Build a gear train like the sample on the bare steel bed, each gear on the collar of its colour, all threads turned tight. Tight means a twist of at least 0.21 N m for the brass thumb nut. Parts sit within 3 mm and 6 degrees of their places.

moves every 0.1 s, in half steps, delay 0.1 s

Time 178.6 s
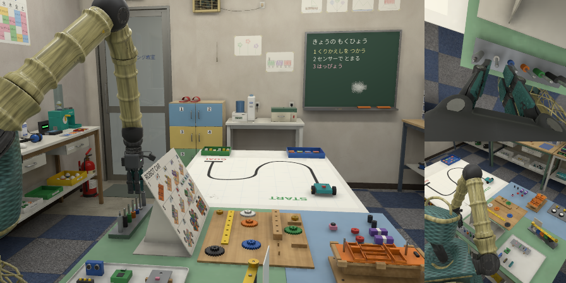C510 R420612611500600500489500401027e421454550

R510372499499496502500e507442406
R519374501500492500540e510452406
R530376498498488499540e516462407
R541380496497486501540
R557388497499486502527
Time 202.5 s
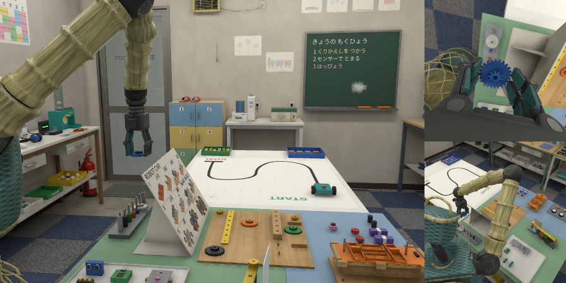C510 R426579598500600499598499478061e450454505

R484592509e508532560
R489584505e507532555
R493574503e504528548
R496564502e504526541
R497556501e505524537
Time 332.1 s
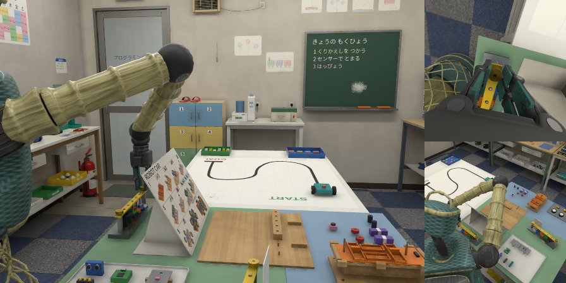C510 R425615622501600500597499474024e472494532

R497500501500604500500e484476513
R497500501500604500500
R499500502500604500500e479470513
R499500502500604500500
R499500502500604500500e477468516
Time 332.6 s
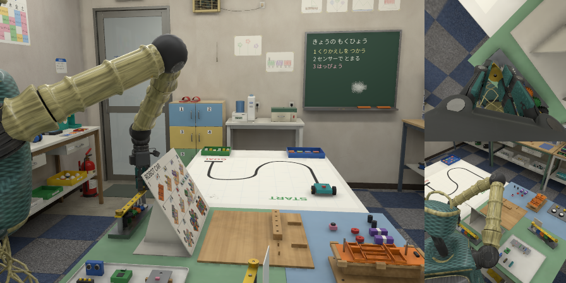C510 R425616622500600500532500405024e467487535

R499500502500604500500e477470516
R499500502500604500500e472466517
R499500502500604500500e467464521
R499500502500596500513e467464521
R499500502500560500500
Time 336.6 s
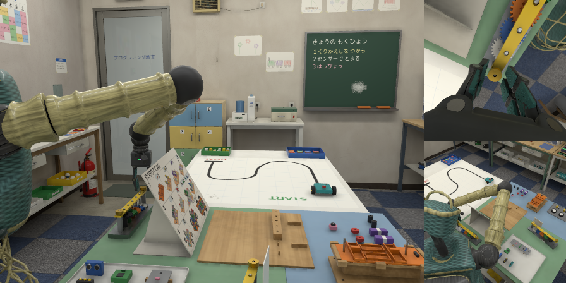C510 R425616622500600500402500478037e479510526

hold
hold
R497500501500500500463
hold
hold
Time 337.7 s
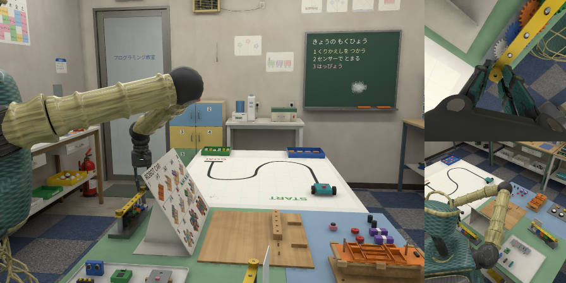C510 R425616622500600500400500494024e479509527

R498500499500604500500e498490499
R498500499500604500500e497488501
R498500499500604500500e495486504
R498500499500604500500e496486502
R498500499500604500500e495486504
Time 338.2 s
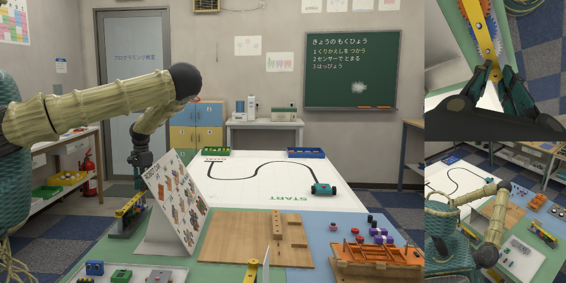C510 R425616622500600500432500573024e478507527

R498500499500604500500e494486506
R498500499500604500500e494486506
R500500500500604500500e494486506
R500500500500604500500e493484507
R500500500500604500500e493486507
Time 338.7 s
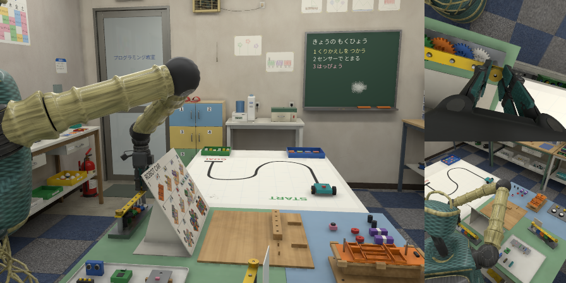C510 R425616622500600500522500597024e477503528

R499500502500604500500
R499500502500604500500e490480508
R500500500500604500500e491482506
R500500500500604500500e490482508
R500500500500604500500e489480509
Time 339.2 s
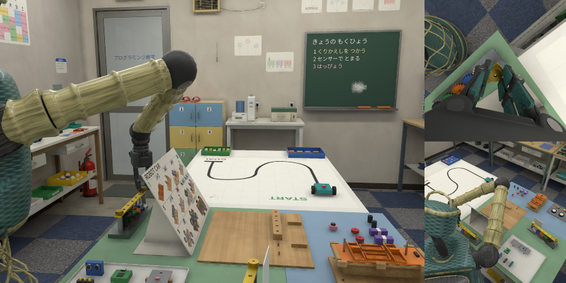C510 R425616622500600500596500526024e474497531

R500500500500604500500e486476510
R500500500500604500500e485476512
R500500500500604500500e486476510
R500500500500604500500e485476512
R500500500500606500500
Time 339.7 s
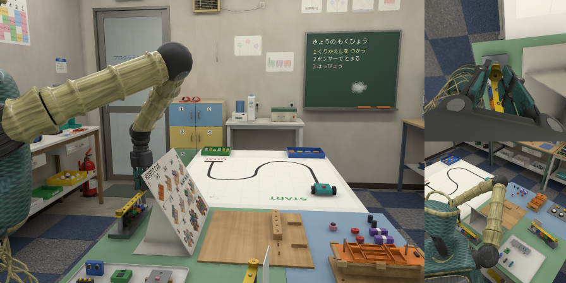C510 R425616622500600500576500435024e470490534

R500500500500604500500e481472514
R500500500500604500500
R500500500500604500500e477470516
R500500500500604500500e476470515
R500500500500606500500e472468517
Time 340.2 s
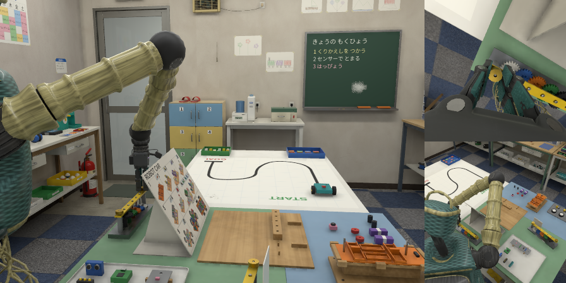C510 R425616622500600500498500400024e465484537

R500498500500608500513
R500498500500576500500e476472515
R500498500500532500500
hold
hold
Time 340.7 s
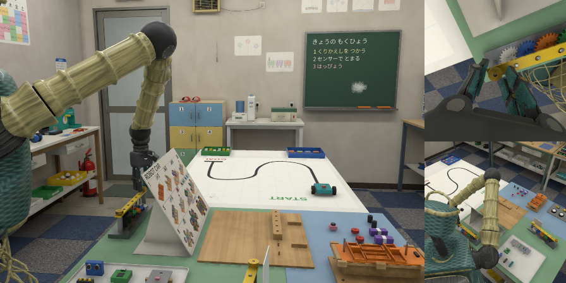C510 R425616622500600500430500428037e459477541

hold
R499500502500454500500e514518493
R500500500500408500500e528534483
R500500500500394500500e532538481
R500500500500396500500e528536483
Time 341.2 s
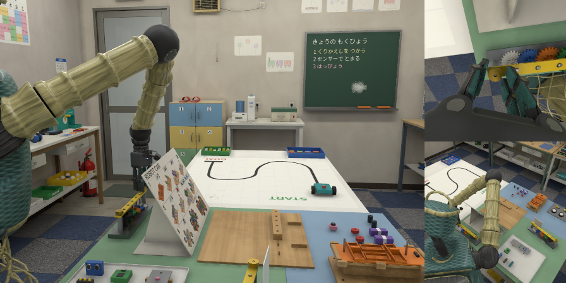C510 R425616622500600500467500405037e464482538

R497500501500396500500e525534483
R499500502500396500500e524536485
R500500500500396500500
R500500500500396500500e518528488
R498500499500396500500
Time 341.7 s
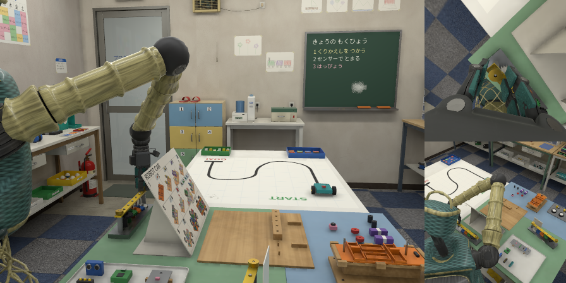C510 R425616622500600500560500420037e470491534

R499500502500396500500e518528488
R500500500500396500500
R500502500500396500500e514526490
R500500500500396500500
R497500501500396500500e513526492
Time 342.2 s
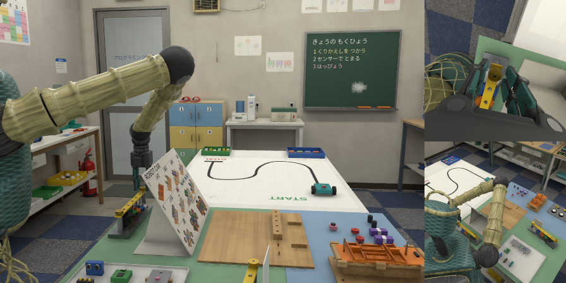C510 R425616622500600500600500506037e473497531

R499500502500396500500
R500500500500396500500e510520492
R500500500502396501500
R498500499500396500500e510522492
R500500500500396500500
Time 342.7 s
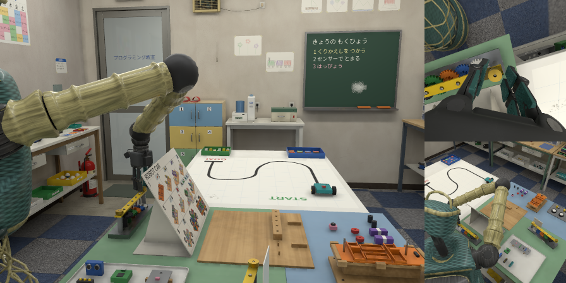C510 R425616622500600500551500586037e476503529

R499500502500398500500e506516494
R500500500500398500500
R498500499500396500500e506516494
R500498500500396500500
R500500500500396500500e507514493
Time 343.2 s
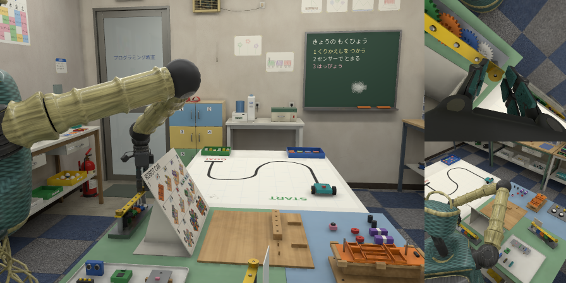C510 R425616622500600500457500590037e478506528

R500500500500396500500e508516491
R498502499500396500500e507516493
R499500502500396500500e505514496
R499498502500396500500
R500500500500398500500e503512499
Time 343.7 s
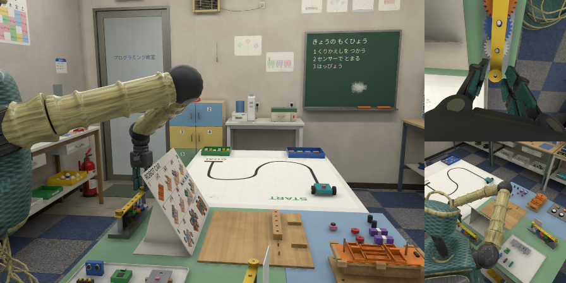C510 R425616622500600500403500524037e479510526

R498500499500428500500
R498502499500468500500
hold
R499498502500500500463
hold
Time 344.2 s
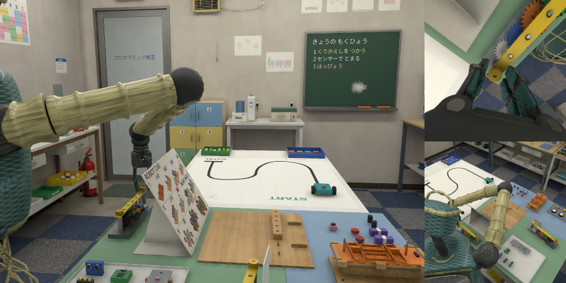C510 R425616622500600500404501472037e479511526

R500500500
hold
hold
hold
R498500499500544500500e499502502
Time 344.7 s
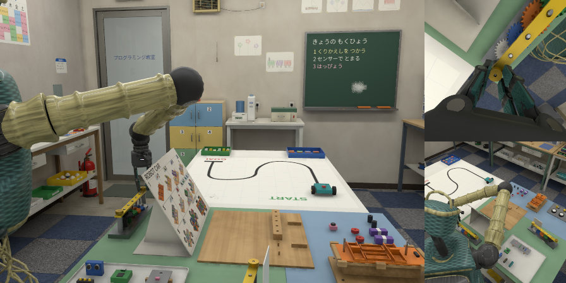C510 R425616622500600500404501472024e479511526

R498500499500588500500
R498500499499602502500e496488502
R498500499499604502500e496490502
R498500499500604500500e497494505
R498500499500604500500
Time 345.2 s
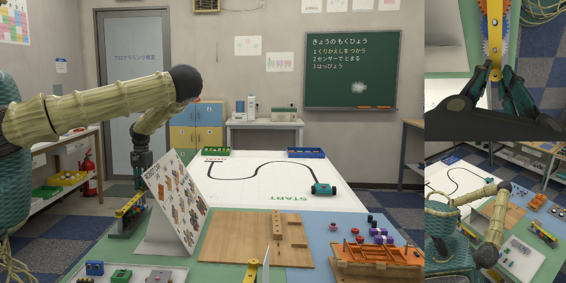C510 R425616622500600500418500558024e479508527

R498500499500604500500e494486506
R498500499500604500500e495490504
R498500499500604500500
R498500499500606500500e494486506
R497500501500606500500
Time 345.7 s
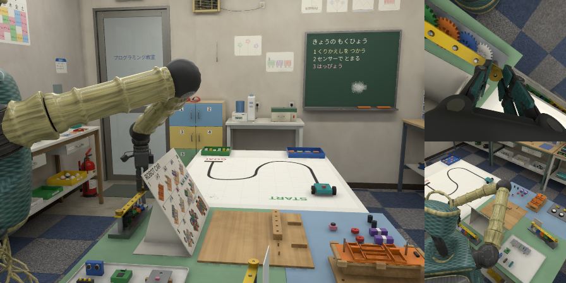C510 R425616622500600500492500600024e477505528

R497500501500604500500e494486506
R497500501500604500500
R499500502500604500500e493484507
R499500502500604500500
R499500502500604500500e491482506
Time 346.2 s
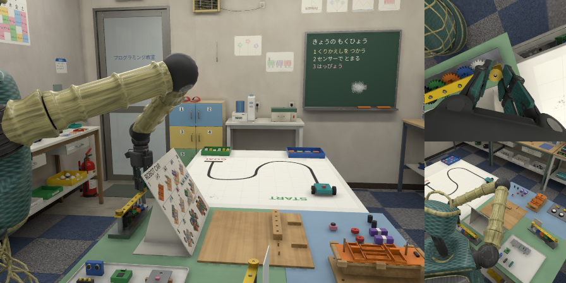C510 R425616622500600500579500562024e475501530

R499500502500604500500e492484504
R499500502500602500500e491482506
R499500502500604500500e489480509
R499500502500604500500
R499500502500604500500e486476510
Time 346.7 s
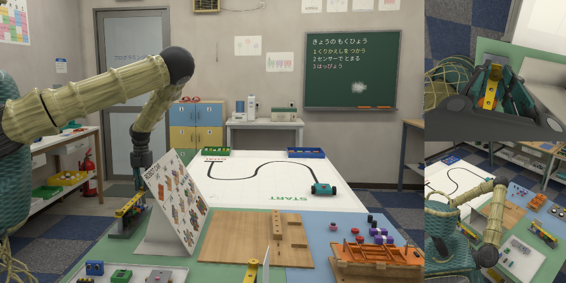C510 R425616622500600500592500460024e472494532

R500500500500604500500e487478508
R500500500500604500500e485476512
R500500500500604500500e482472512
R500500500500604500500e481472514
R500500500500604500500e478470514
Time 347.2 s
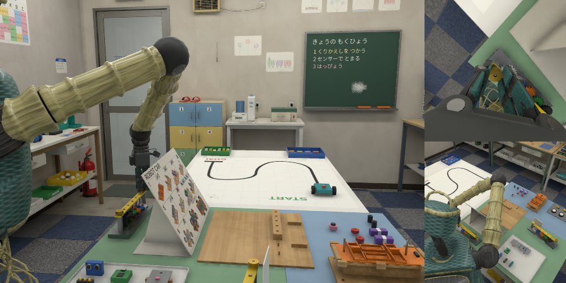C510 R425616622500600500518500402024e467487535

R500500500500604500500e475466517
R500500500500604500500e472464517
R500500500498606499513e471466519
R500500500498576499500
R500500500500532500500
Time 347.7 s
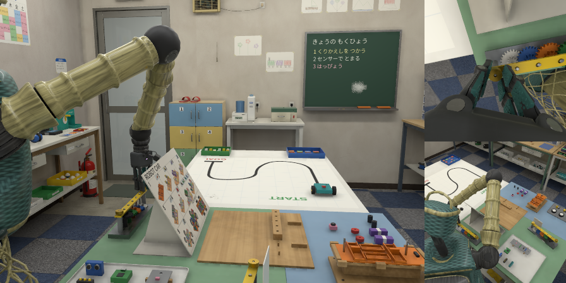C510 R425616622500600500434500425036e460479540

hold
hold
hold
R500500500500454500500e516518491
R500500500500410500500e528534483
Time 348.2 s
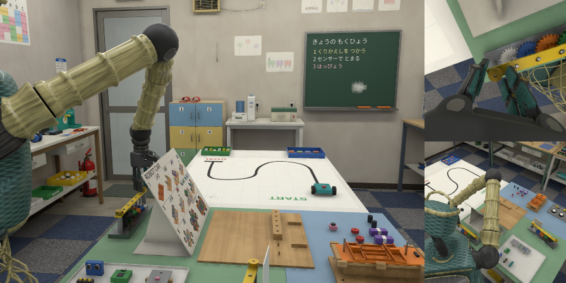C510 R425616622500600500442500418037e461479539

R500500500500396500500e531538482
R500500500500396500500e528536483
R499500502500396500500e524532485
R500500500500396500500e522532486
R500500500500396500500
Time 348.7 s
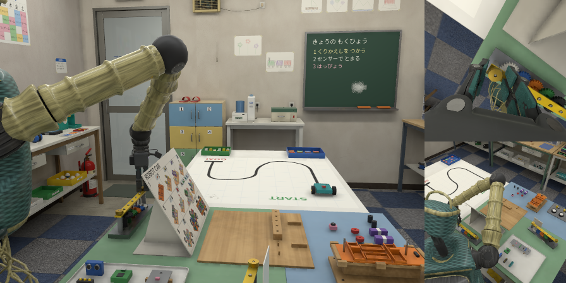C510 R425616622500600500526500404037e468487535

R498502499500396500500e518528488
R497500501500396500500e519530486
R500500500500396500500
R500500500500396500500e514524490
R500500500500396500500
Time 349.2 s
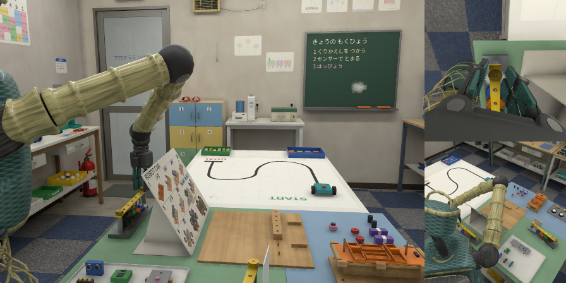C510 R425616622500600500595500468037e472494532

R500500500500396500500e511522491
R499500502500396500500e511522491
R498500499500396500500e511522491
R500500500500398500500
R500500500500398500500e509520494
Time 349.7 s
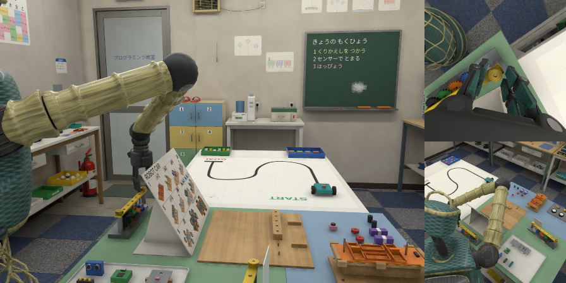C510 R425616622500600500579500561037e475500530

R499500502500396500500
R500500500500396500500e507516493
R498500499500396500500e507518493
R498500499500396500500
R499500502500396500500e506512494
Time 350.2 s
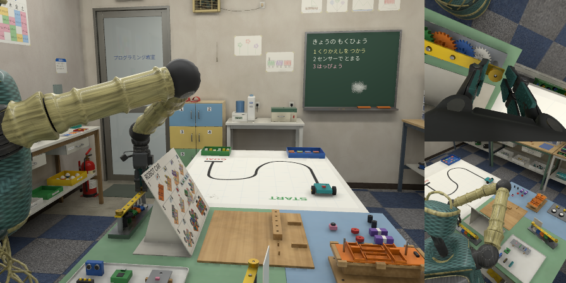C510 R425616622500600500484500599037e477505528

R499500502500396500500e508520496
R500500500500396500500
R501500498500398500500e505514496
R500500500500396500500
R499500502499396502500e505516496
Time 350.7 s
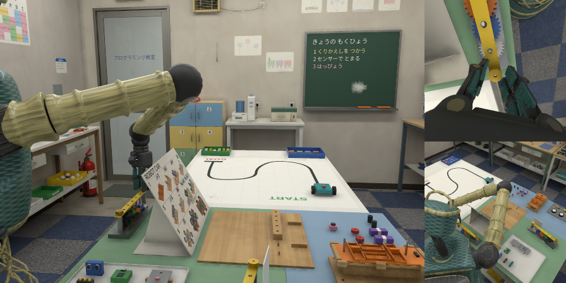C510 R425616622501600500414501551037e479508527

R499498502499396502500
R498500499500398500500e504510493
R498500499500428500500
R498502499500470500500
hold
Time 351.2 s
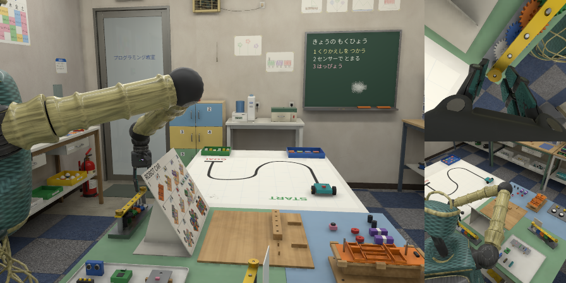C510 R425616622500600500404500473037e479511526

R500500500500500500463
R500498500
hold
hold
hold
hold
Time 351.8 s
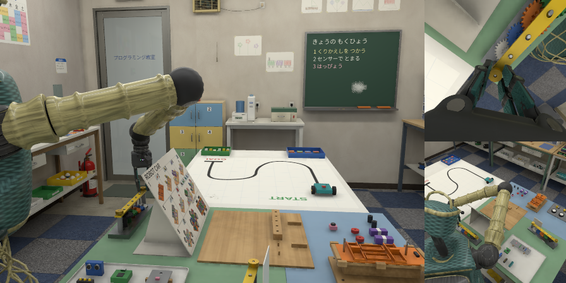C510 R425616622500600500404500472024e479511526

R499500502500544500500e501498498
R499500502500586500500e499496502
R500500500500602500500e498494503
R500500500500604500500
R500500500500604500500e496488502
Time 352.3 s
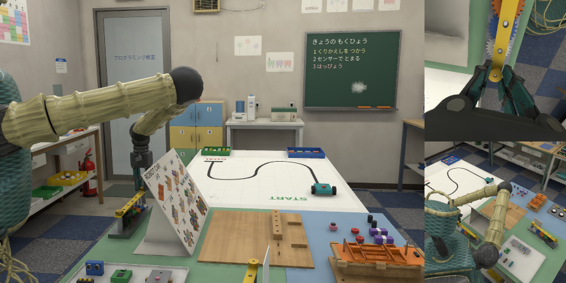C510 R425616622500600500405500532024e479510526

R500500500500602500500e496492502
R500500500500602500500e496488502
R500500500500604500500e495486504
R500500500500604500500e495488504
R500500500500604500500e494486506
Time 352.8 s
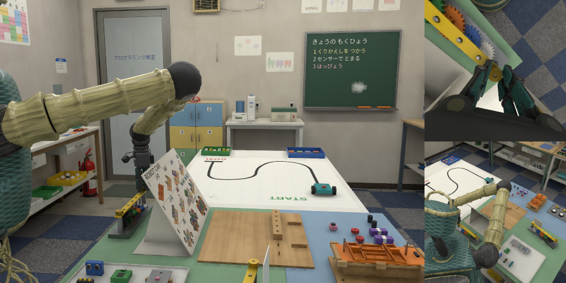C510 R425616622500600500473500596024e478507527

R500500500500602500500e494486506
R500500500500602500500e494486506
R500500500498604499500e493484507
R500500500498604499500e493484507
R500500500500604500500
